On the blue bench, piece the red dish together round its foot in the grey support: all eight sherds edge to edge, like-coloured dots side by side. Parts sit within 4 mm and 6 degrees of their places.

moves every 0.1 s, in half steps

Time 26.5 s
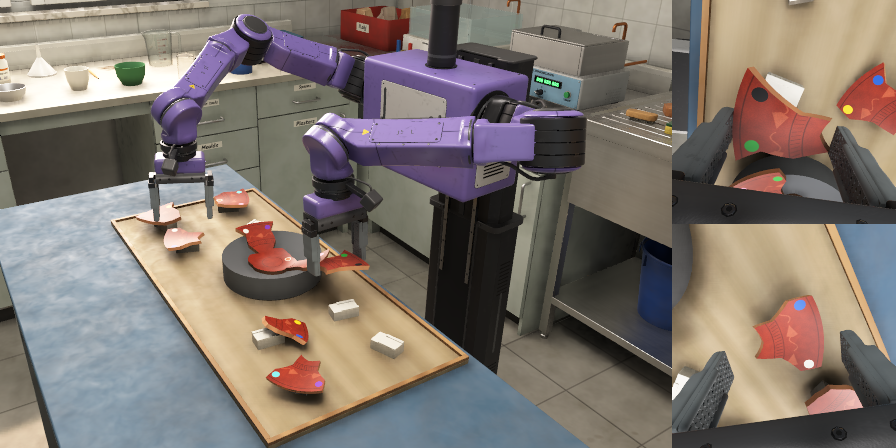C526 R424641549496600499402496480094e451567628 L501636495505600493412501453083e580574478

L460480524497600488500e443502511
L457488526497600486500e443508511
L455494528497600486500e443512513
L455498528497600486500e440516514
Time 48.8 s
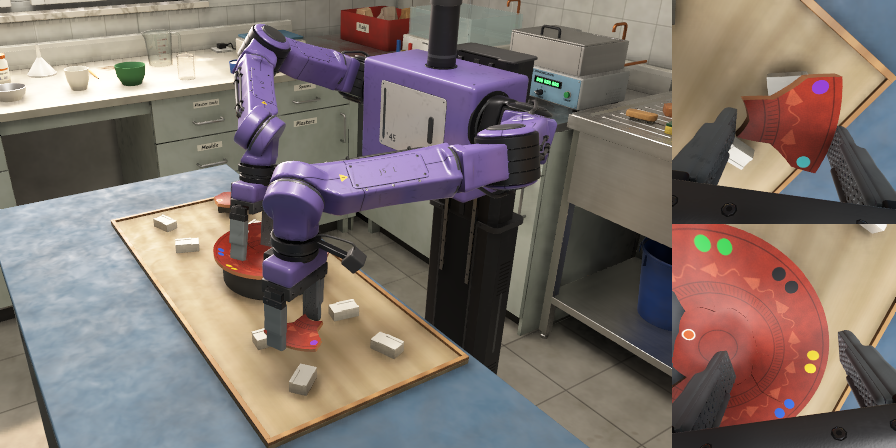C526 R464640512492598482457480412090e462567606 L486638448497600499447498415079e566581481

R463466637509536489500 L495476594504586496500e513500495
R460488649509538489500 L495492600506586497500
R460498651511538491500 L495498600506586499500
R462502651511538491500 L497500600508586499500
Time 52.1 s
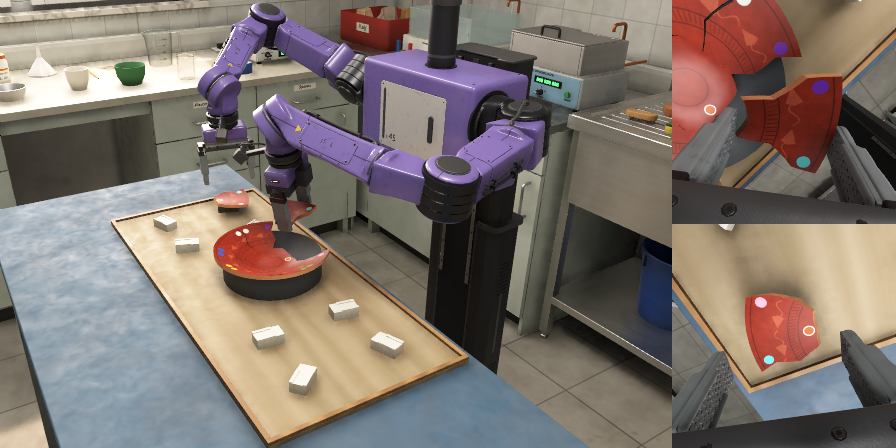C526 R440641600502600505405504470094e456567677 L481638545511597521539476589079e546599490

R501546512502500502500 L502536500498496500500
R500560516 L502546500
R499556514 L500542500498496500500
R499546510 L500534500
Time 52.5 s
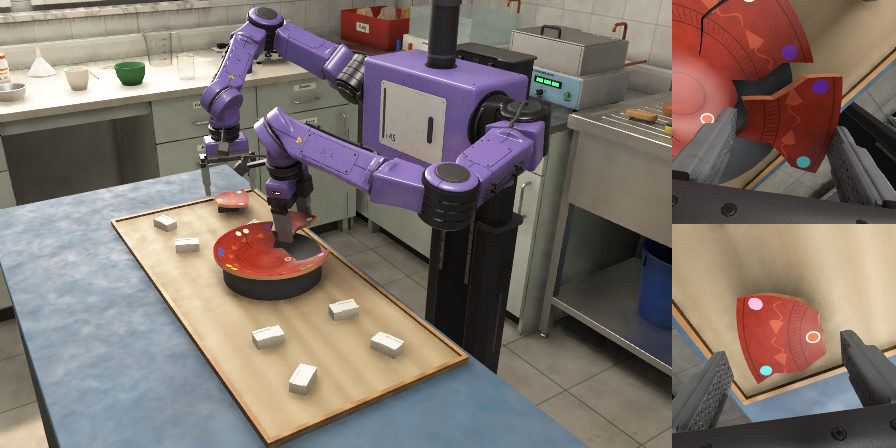C526 R439650603501600506404503471094e455570678 L481645545511597521537477590079e546603490

R501536506 L500526498
R500524504 L498518498
R500516502 L496510496
R500508500 L496506498e498512504
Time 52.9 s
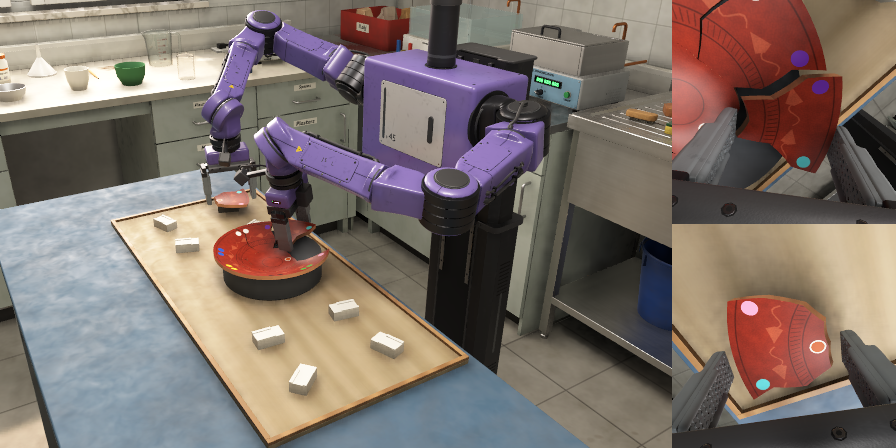C526 R439656604501600506404503471094e454572678 L481649545511597521536477590079e547605491

R500504500500500500480 L496504498500500500510
L498502500500500500507
L500500498
hold
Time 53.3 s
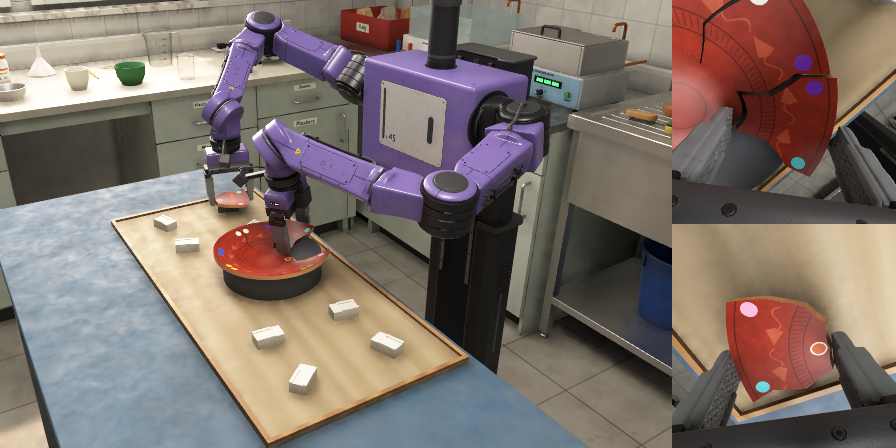C526 R439656604501600506404503471080e454572677 L480649544510597521536477590086e546606491

hold
hold
R502498500
R502490500 L498500496
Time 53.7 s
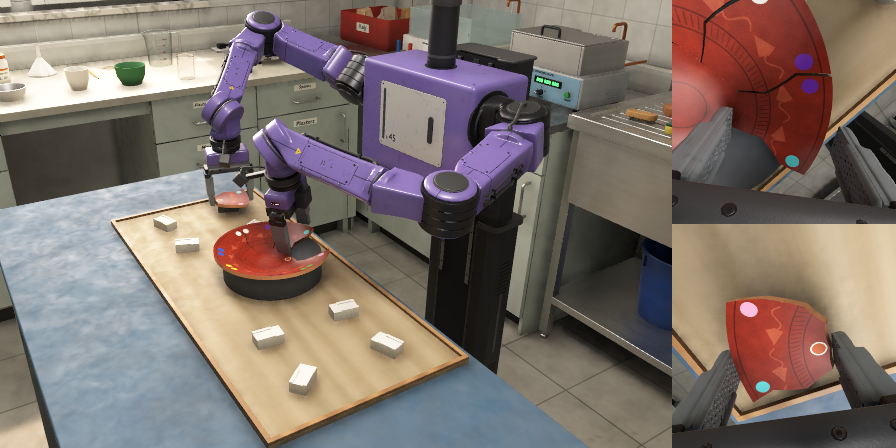C526 R439656604501600506404503471080e454572677 L480649544510597521536477590086e546606491

R500478500 L497500492
R500464498 L497500488
R500456498 L497498488
R500456500 L497498492
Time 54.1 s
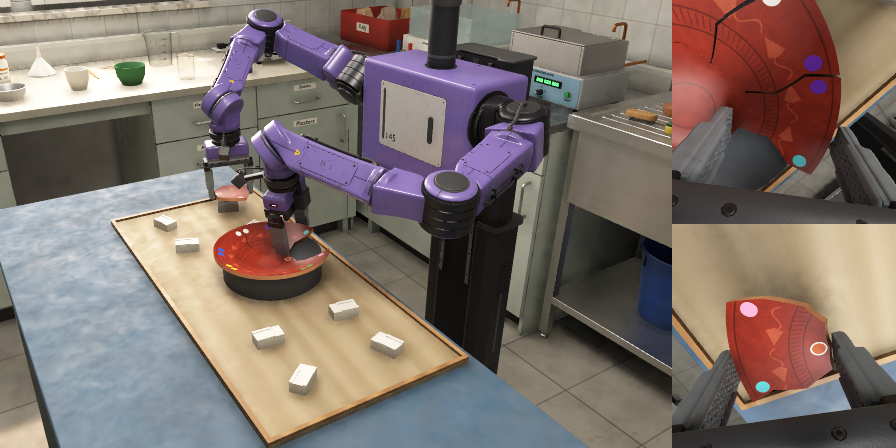C526 R439651604501600506404503471080e455571679 L480649542511597521536477590086e547606491

R500460500 L499500494
R500472500 L498500498
R500482500
L500500500
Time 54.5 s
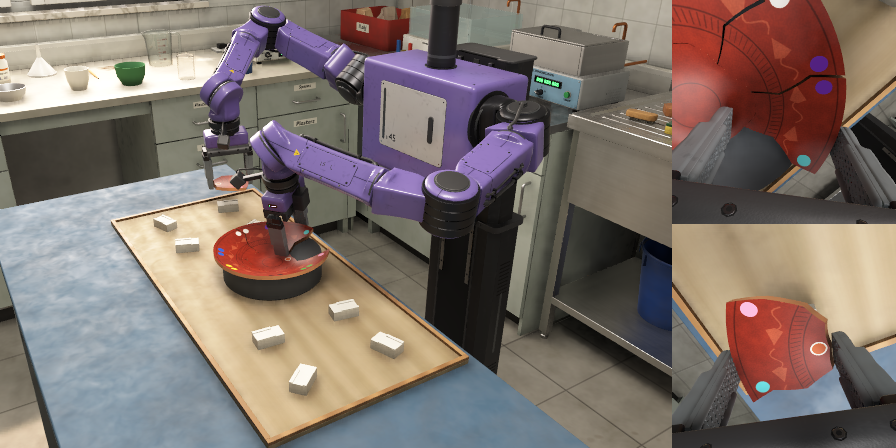C526 R439645604501600506404503471080e456569680 L479649542510597521536477590086e547606491

hold
hold
R504478496500498498500 L502478502
R513456487 L506454499498496500500
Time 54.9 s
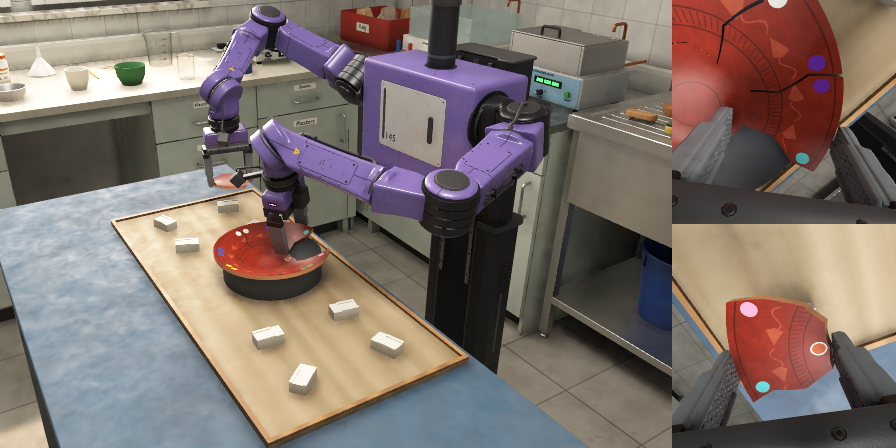C526 R440643603502600506405504470080e457569680 L479647542511597521536477590086e547605491

R536442459502496496500 L524430482494488499500
R563446430503492494500 L544422458490478499508e539442468
R586462402503490492500 L565434428488470501500e571448452
R599482387501490490500 L580456403486466501500e595464447
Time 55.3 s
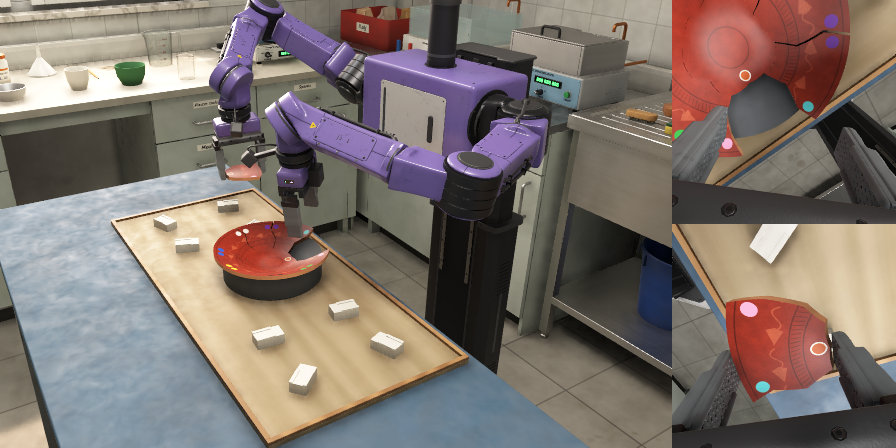C526 R451634590505600508406507466080e456561670 L487635534507598516523483596094e553596485

R604496381501492488500 L589478392486466501500
R606500379499492488500 L591488390486466501500
R606500381499490490500 L591492390486464501500
R606500381499490490500 L591492390486464503500e627494476
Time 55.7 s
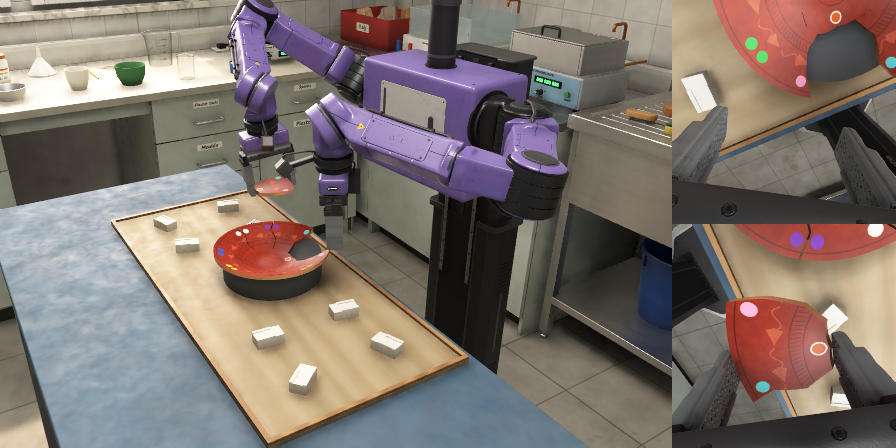C526 R469634569510599510409513460080e453557647 L503632514503600508501492600094e575591477

R606502381499490490500 L588492394486466503500
R604502379499492490500 L584494399488468503500
R601502383499492490500 L566494418490474501500
R593504392499492490500 L548496442492482501500
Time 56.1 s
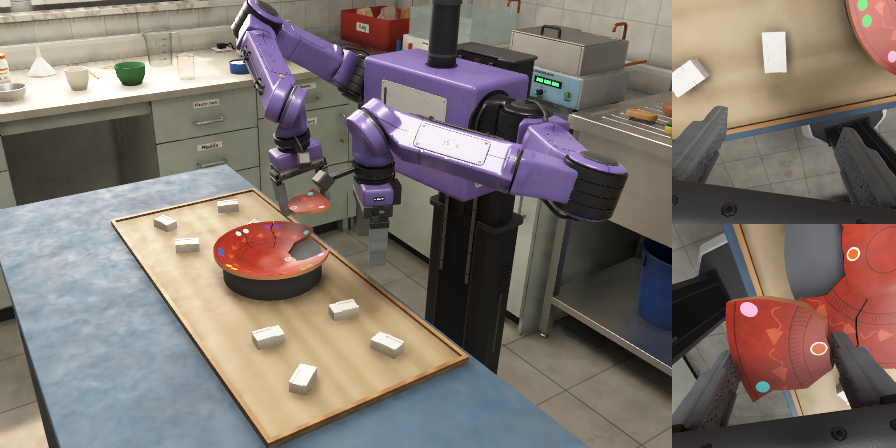C526 R488634548516598512412519456080e457558623 L517631497500600502483498599094e596591475

R572512418499494492500 L527498468
R547520446497496494500
R523518472
R507510489
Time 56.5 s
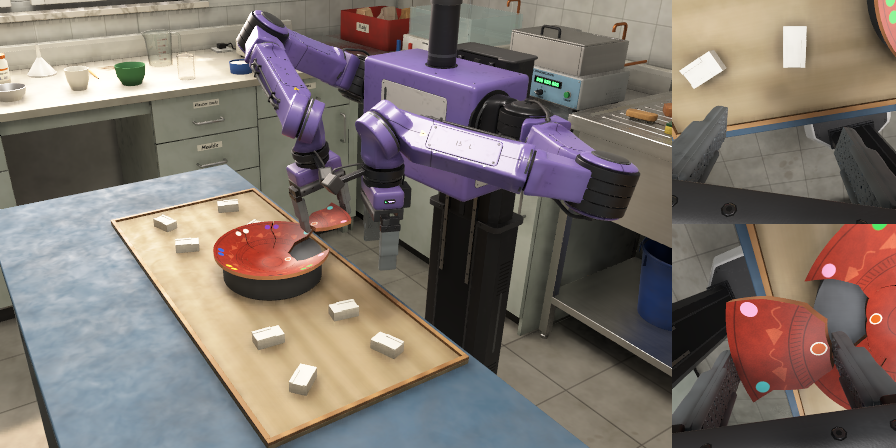C526 R497637538519598511414522453080e461562610 L520631494500600500481500598094e600591476

hold
hold
hold
R498518500
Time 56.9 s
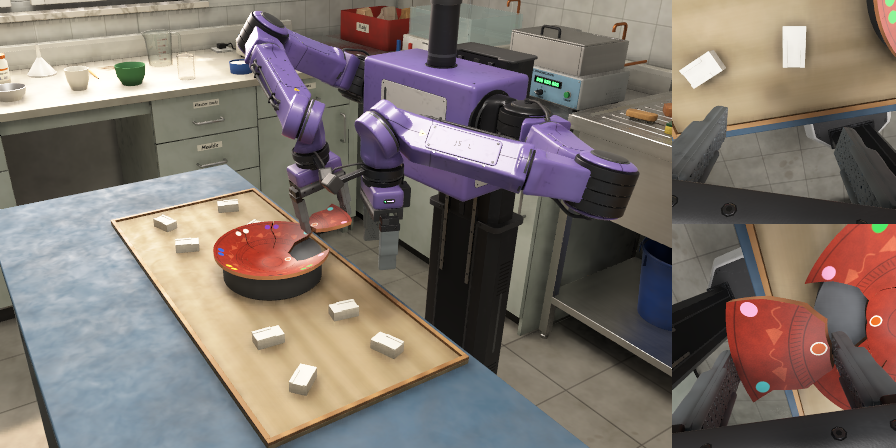C526 R497637538519598511414522453080e461562610 L520631494500600500481500598094e600591476

R498536500
R498548500502500502500
R498548500
R496536500
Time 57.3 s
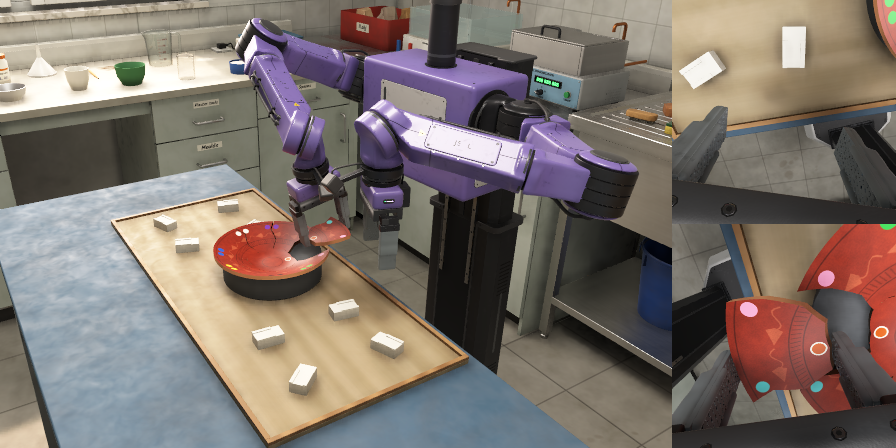C526 R496646538518598512414521453080e461566608 L520631494500600500481500598094e600591476

R494526497
R488514495
R483508492
R479504492
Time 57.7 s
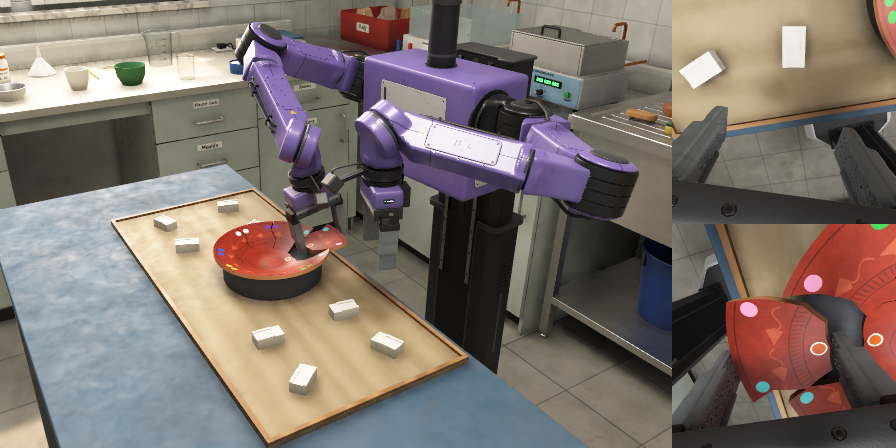C526 R494648537518598512414521453080e461568607 L520631494500600500481500598094e600591476

R477504492
R480504494
R484504495
R490502497
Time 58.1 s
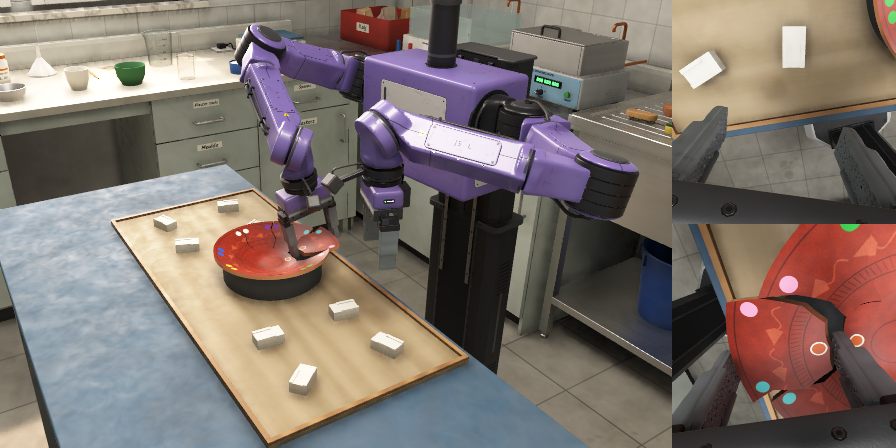C526 R491649536518598511414521453080e460569607 L520631494500600500481500598094e600591476

R494502499500500500510
R498502500500500500507
hold
hold
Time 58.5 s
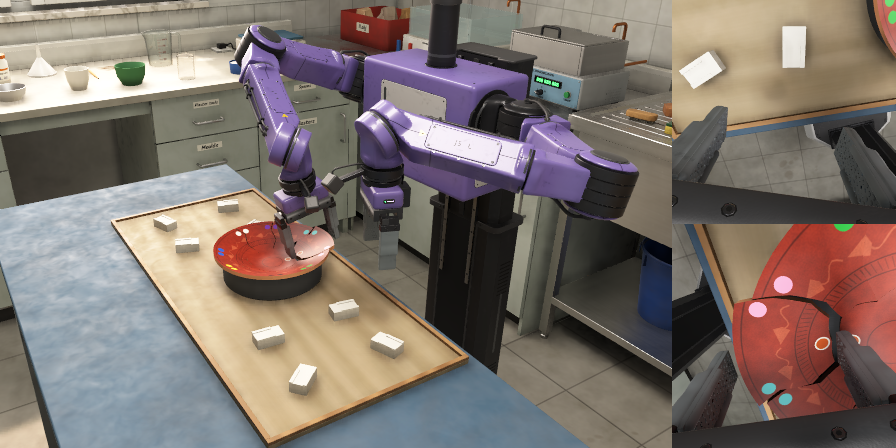C526 R490649536518598511414521453087e460569607 L520631494500600500481500598094e600591476

hold
hold
hold
R494498499
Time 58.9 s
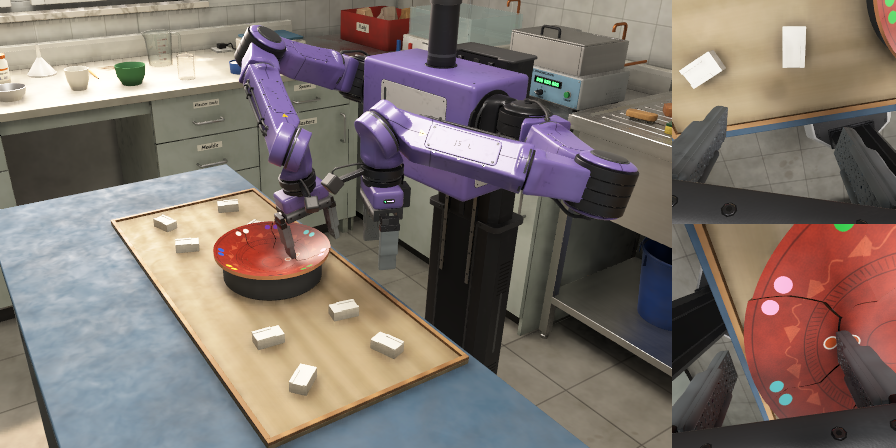C526 R490649536518598511414521453087e460569607 L520631494500600500481500598094e600591476

R486498497
R482500494
R483500492
R486500495
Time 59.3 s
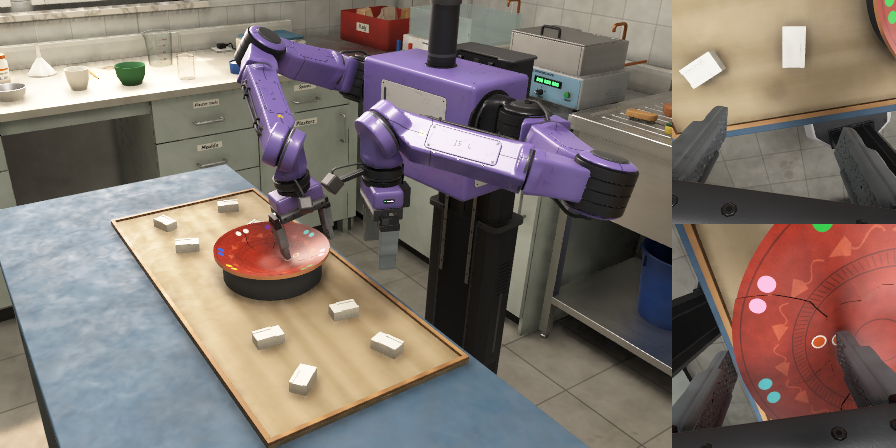C526 R487649535518598511414521453087e460569606 L520631494500600500481500598094e600591476

R490500497
hold
hold
hold
R502476502500502500500
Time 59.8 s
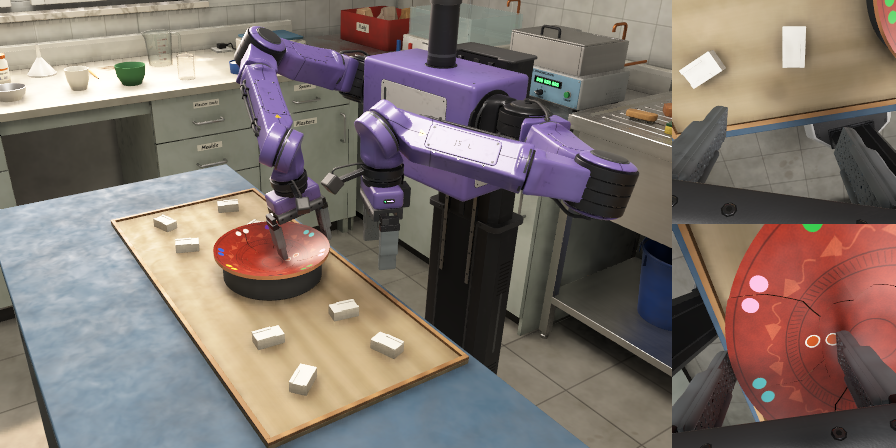C526 R486649535518598512414521453087e460570606 L520631494500600500481500598094e600591476

R501450508500504502500e506466517
R493426535497512506500
R477418568497520512507
R458432601497528514500
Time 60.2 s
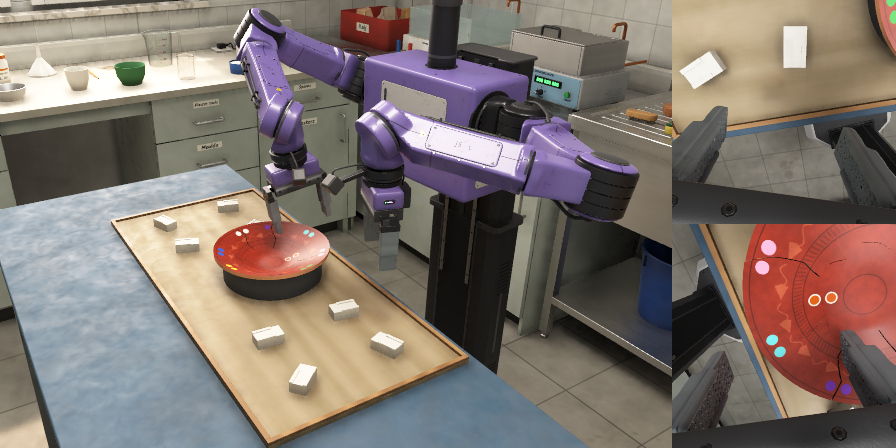C526 R484637542514599508410516461094e459562614 L520631494500600500481500598094e600591476

R444454623496530516500
R437476635497532514500
R435486636496532516500
R437490633497532514500
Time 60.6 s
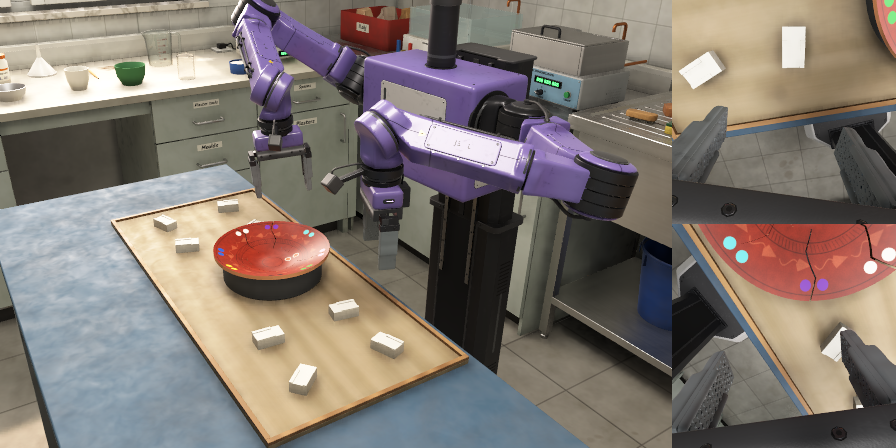C526 R473632565506600503402507479094e455555640 L519631494500600500481500598094e600591476

R442492625495528514500
R452494602495522510500
R465496575497516508500
R480498542
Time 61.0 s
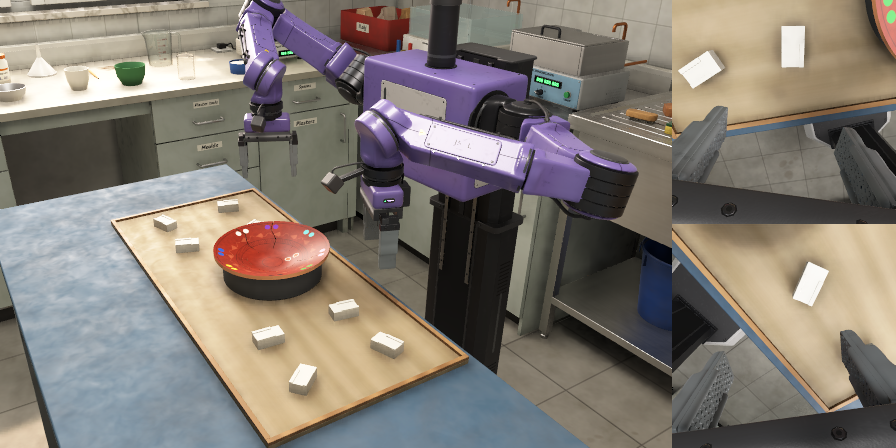C526 R465631583501600499400500492094e456557663 L520631495500600500481500598094e600591476

hold
L500500498
hold
hold
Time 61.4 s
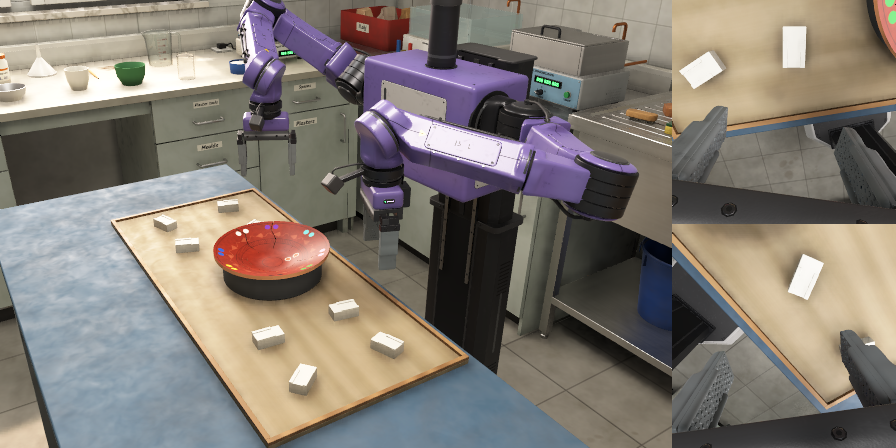C526 R464631584500600500400500493094e456558666 L520631494500600500481500598094e600591476

hold
hold
hold
hold
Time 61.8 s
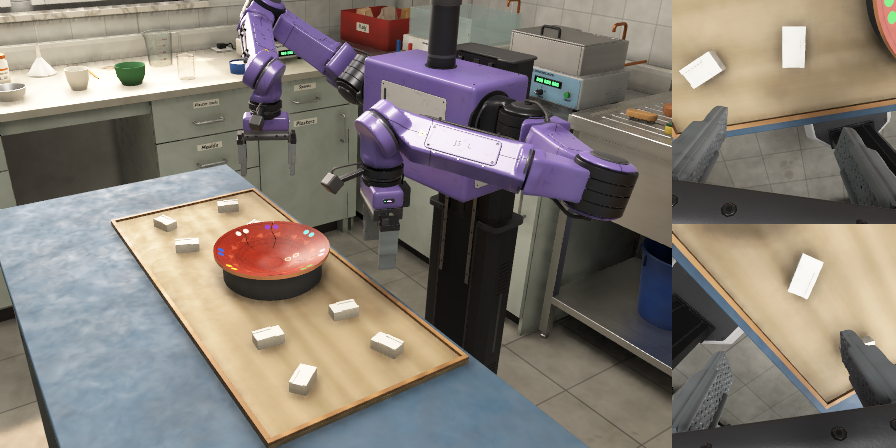C526 R464631584500600500400500493094e456557665 L519631494500600500481500598094e600591476

hold
hold
hold
hold
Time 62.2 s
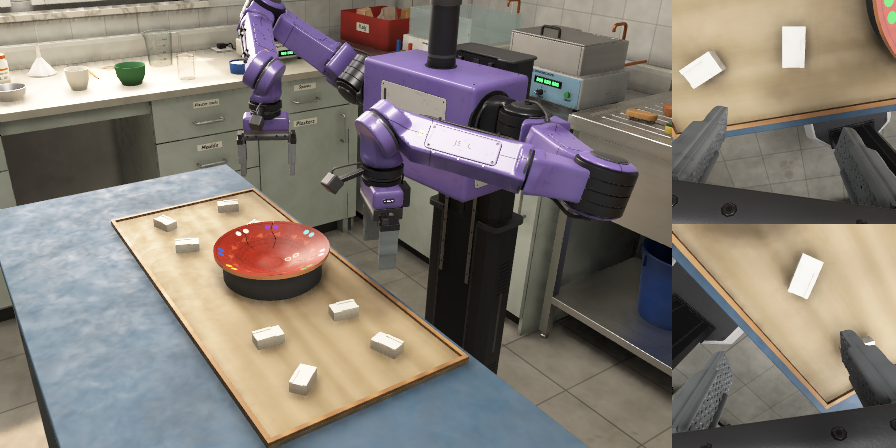C526 R464631584500600500400500493094e456557665 L519631494500600500481500598094e600591476

done
